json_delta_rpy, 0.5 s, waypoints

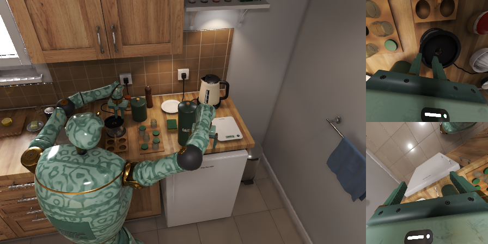R 320 -498 256, 0 0 -100, 0 100 0, 110. L 585 42 136, 0 5 -100, -6 100 5, 27. Base. Camera -591 -523 1215, 74 10 -67, 16 -99 2

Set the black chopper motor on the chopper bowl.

{"right": {"position": {"x": -0.2, "y": 0.8, "z": 0.3}, "rotation": {"roll": -0.1, "pitch": 0.0, "yaw": 0.0}}, "left": {"position": {"x": -8.5, "y": 131.0, "z": 44.3}, "rotation": {"roll": -1.0, "pitch": 0.6, "yaw": -30.3}}, "base": {"forward": -0.1, "left": -0.3, "turn_left": 0.0}}
